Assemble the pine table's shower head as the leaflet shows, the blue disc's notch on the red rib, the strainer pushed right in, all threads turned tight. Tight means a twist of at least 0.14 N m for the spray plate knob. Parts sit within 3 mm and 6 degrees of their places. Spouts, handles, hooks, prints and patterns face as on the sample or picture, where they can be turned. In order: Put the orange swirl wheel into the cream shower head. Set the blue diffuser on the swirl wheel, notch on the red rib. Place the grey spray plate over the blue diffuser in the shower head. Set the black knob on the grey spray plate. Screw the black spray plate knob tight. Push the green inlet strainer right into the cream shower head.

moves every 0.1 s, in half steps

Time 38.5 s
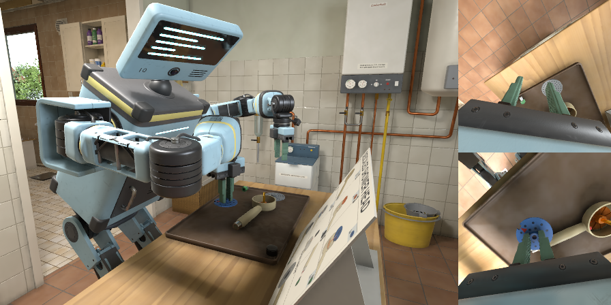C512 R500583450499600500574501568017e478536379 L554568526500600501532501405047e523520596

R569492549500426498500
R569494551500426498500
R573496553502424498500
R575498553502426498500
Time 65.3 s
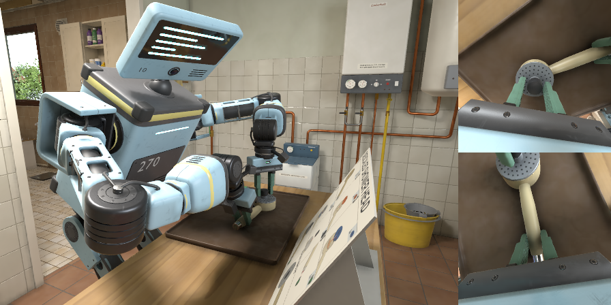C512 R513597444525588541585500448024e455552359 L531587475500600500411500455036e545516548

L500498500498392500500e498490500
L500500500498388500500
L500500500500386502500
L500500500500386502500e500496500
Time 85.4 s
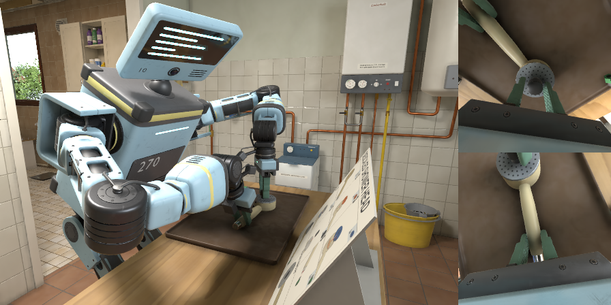C512 R513597445525588541585500448024e455552359 L531588475501600500479500598036e544509547

L500500500500392502500e498492496
L500500500500404502485
L500500500500438500500
L500500500500480500500
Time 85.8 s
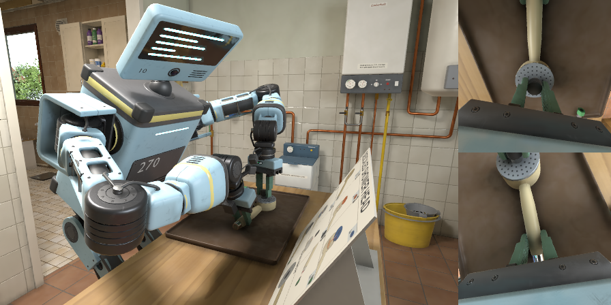C512 R513597445525588541585500448024e455552359 L531588475500600500429500571027e544508546

L500500500500524500500
L500500500500560500500
L500500500500586500493e502506504
L500500500500600500500
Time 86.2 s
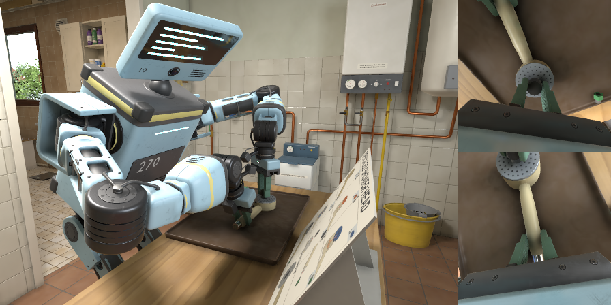C512 R513597445525588541585500448024e455552359 L531588475500600500461500592026e544509547

L500500500500606498504
L500502500500606498500e500502500
L500500500500606500500
L500500500502608500500
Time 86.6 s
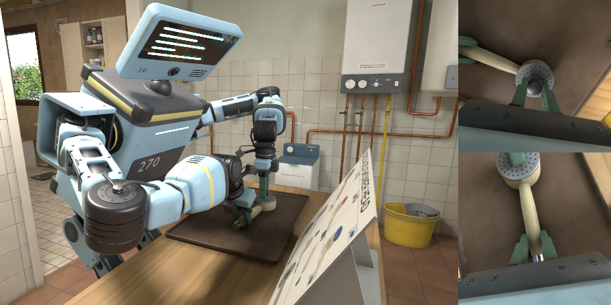C512 R513597445525588541585500447024e455552359 L531588475500600500546500589026e544510547

L500500500502608498500
L500500498500606498500e500500496
L500500498500608498500
L500500498500608498500
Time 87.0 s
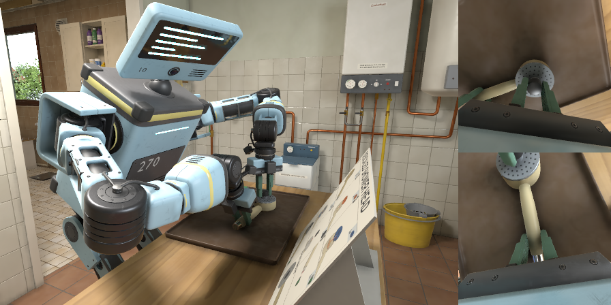C512 R513597444525588541585500447024e455552359 L531588475500600500592500539026e545511547

L500500500500606500500
L500500500502606500500e500500496
L500500500500608498500
L498500498500608498500
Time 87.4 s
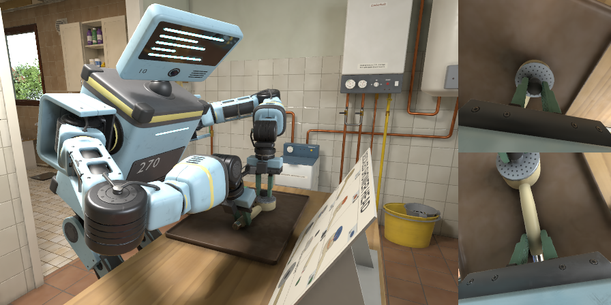C512 R513597444525588541585500448024e455552359 L531588475500600500588500453026e545513548

L500500498500608500500e502506502
L500500498500606500500
L500500498500606500500
L498502500500608500500e500504500
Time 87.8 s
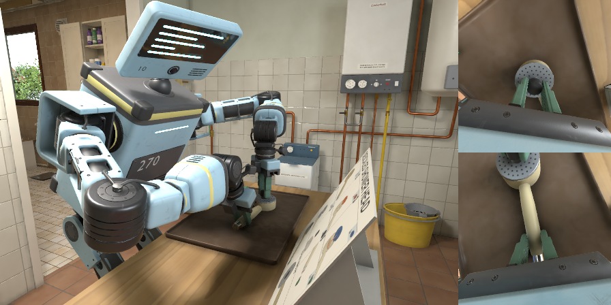C512 R513597444525588541585500448024e455551359 L532588475500600500529500404026e545514548

L498500500500608500500
L498500500500608498500
L500500500500606498500e500502500
L500502500500606500500
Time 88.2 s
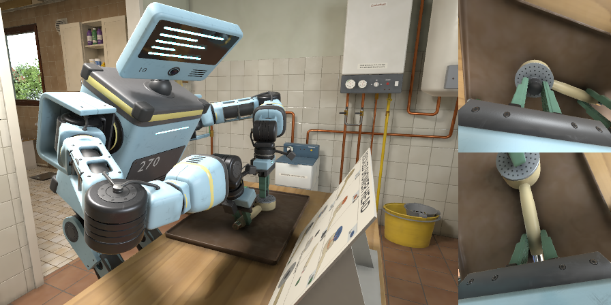C512 R513597445525588541585500448024e455552359 L532588475500600500453500412026e545515548

L500500498502608500500
L500500500502604500500e500500496
L500500500500588498500
L498500500500568498500
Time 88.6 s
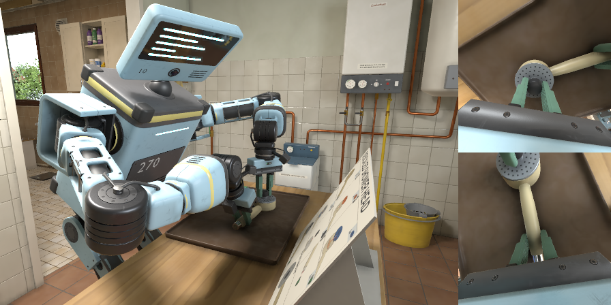C512 R513597445525588541585500448024e455552359 L531588475500600500410500457026e545516548

L500500500500548498500
L500500500500532500500
L500500500500516500500
hold
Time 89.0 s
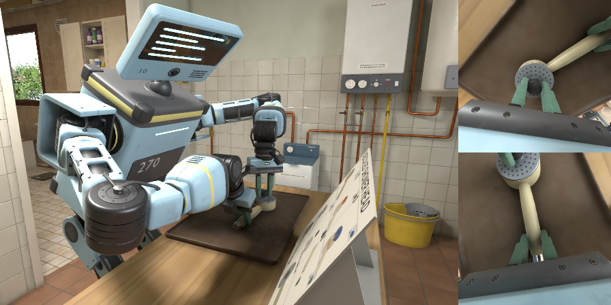C512 R513597445525588541585500448024e455552359 L531588475500600500402500482026e545516549

hold
L500500500500516498500
L500500500500532498500
L500500500500532500500e500496500
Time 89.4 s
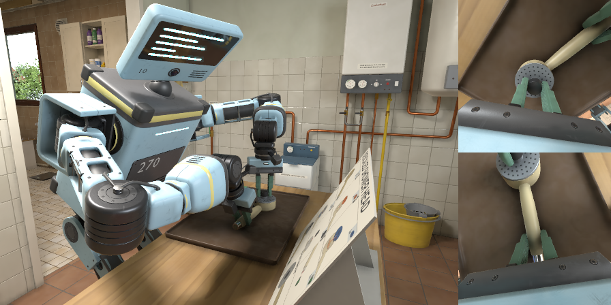C512 R513597445525588541585500448024e455552359 L531588475500600500400500497026e545517549

L500500500500522500500
L500500500500512498500
hold
hold
hold
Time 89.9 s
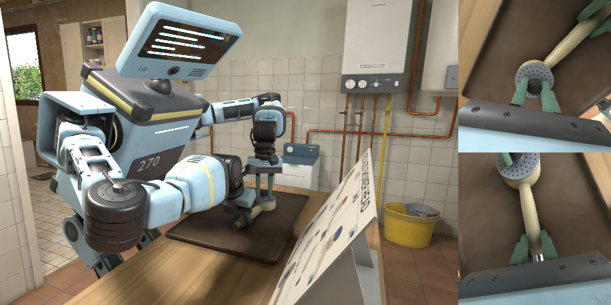C512 R513597445525588541585500448024e455552359 L531588475500600500400500505026e545516549

L500500500500502500510
L500500500500498500500
L500500500500472500500
L500500500500438500500
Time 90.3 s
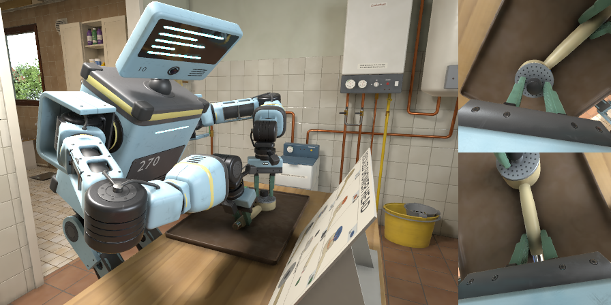C512 R513597445525588541585500448024e455552359 L531588475500600500400500497036e545516549

L500500500500410500500e498494494
L502500500500396500500
L500500500500390500500
L500498500500388500500e500496500
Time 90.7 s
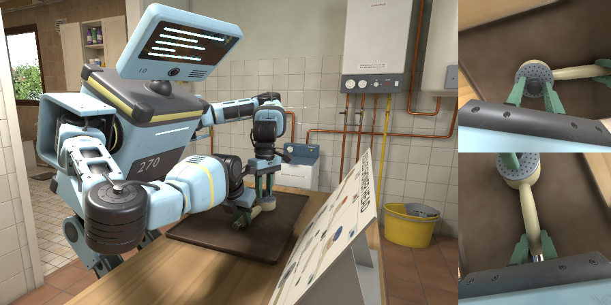C512 R513597445525588541585500448024e455552359 L531588475500600500427500431036e545516548

L500500500500388500500
L500500498498390500500e498490496
L500502500498400500500
L500500500500418500485
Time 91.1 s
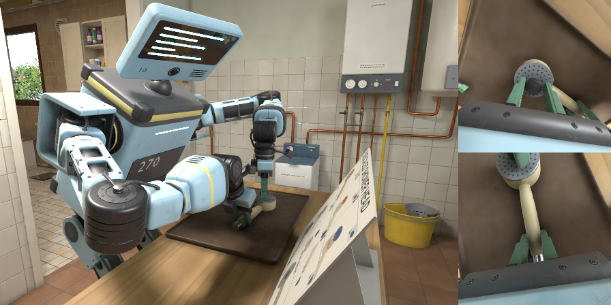C512 R513597445525588541585500448024e455552359 L531588475500600500497500400036e545514548

L500498500500450500500
L500500500500484500500
L500500500500524500500
L500500500500556500500
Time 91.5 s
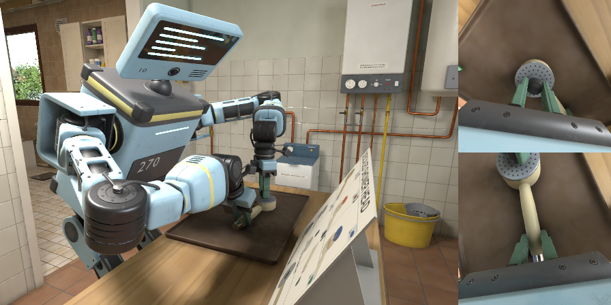C512 R513597444525588541585500448024e455552359 L531588475500600500512500401026e545515548

L500500500500578500493e500500502
L500500500500592500500
L500500500500598500500
L500500500500598500500e500502502
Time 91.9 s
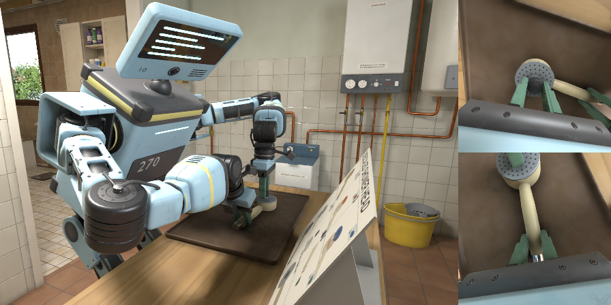C512 R513597444526588541585500447024e455552359 L531588475500600500452500412028e545516548

L500500500500586500500
L500500498500568500500
L498500498500548500500
L498500498500534500500
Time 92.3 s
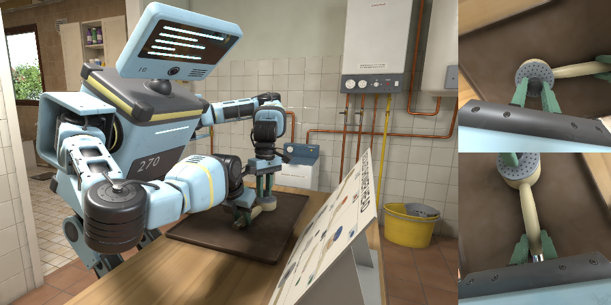C512 R513597444526588541585500447024e455552359 L532588475500600500417500444027e545516548

L498500500500520500500
hold
hold
L498500498500502500517
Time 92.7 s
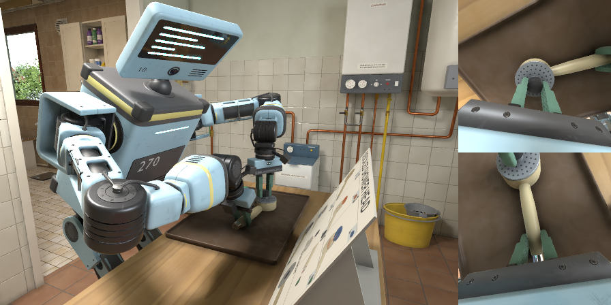C512 R513597444526588541585500447024e455552359 L532588475500600500412500453027e545516549

hold
hold
hold
R500500500500500500520 L500498500
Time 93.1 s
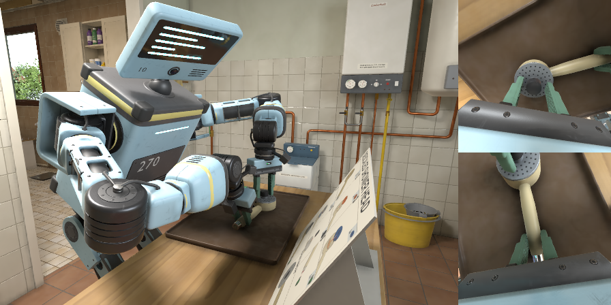C512 R513597445525588541585500448024e455552359 L531588475500600500411500454044e545516548

L500488500
L502472502e496480506
L504448508500498500500e492468512
L506432518500494500540e488462528
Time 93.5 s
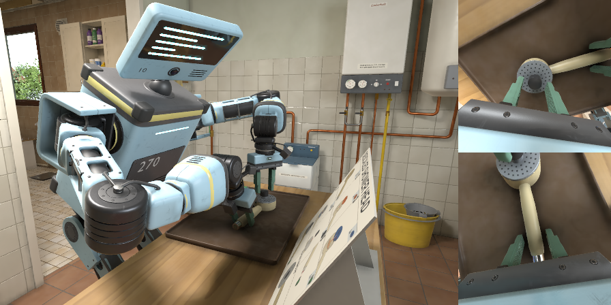C512 R513597445525588541585500448044e455552359 L532584475500600500411500454044e545513550

L519440544500482500540
R500498500 L531460574500472500540
R500486500 L539470590500466500540
R500472502 L539474592500464500527
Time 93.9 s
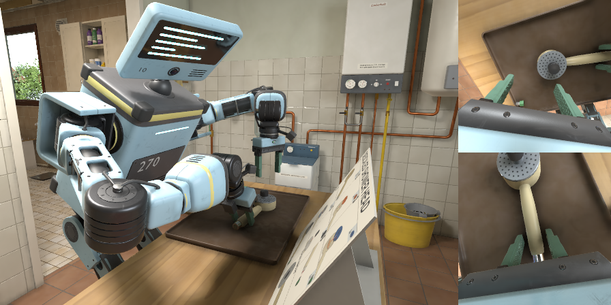C512 R513596445525588541585500448044e455551359 L538572489500600500421500438088e540510565

R500446504 L539476590500466500500e461504588
R498430512496500502500 L537478590500466500500
R491448544488504508500 L537478586502468500500
R483480576478506516500 L533480578502472500500
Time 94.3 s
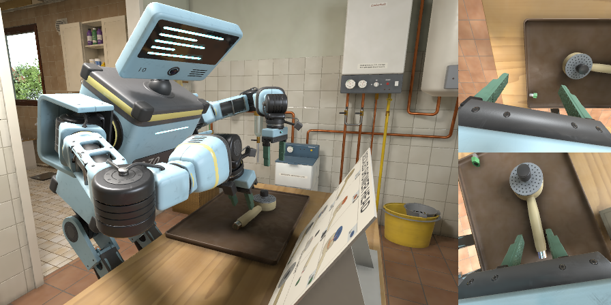C512 R512584448524590537585500447044e461545361 L545567507500600499439500421101e532512583

R479498590474506518500 L525486558500478500500
R479504592474506518500 L516490536500486500500
R479508592474506518500 L508494516
R479508590474506518500 L502498504
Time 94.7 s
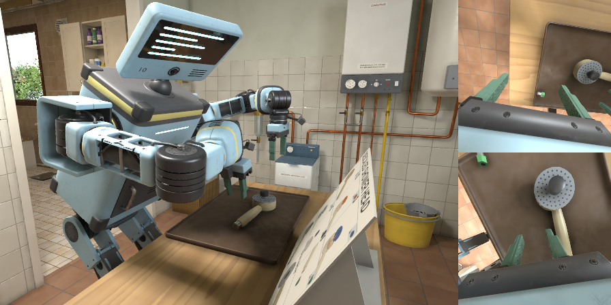C512 R509584466514597521582501443044e481539384 L549565516500600499448500414101e527514590

R479506586474506516500
R481504580478506514500
R487504558484506512500
R492504536490504508500
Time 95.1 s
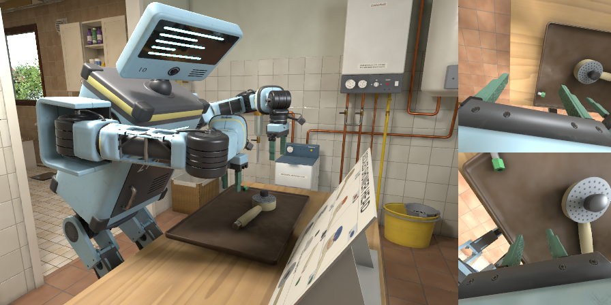C512 R504586484501600502579500439044e490536407 L549565516500600500448500414101e527514590

R496502516
hold
hold
hold
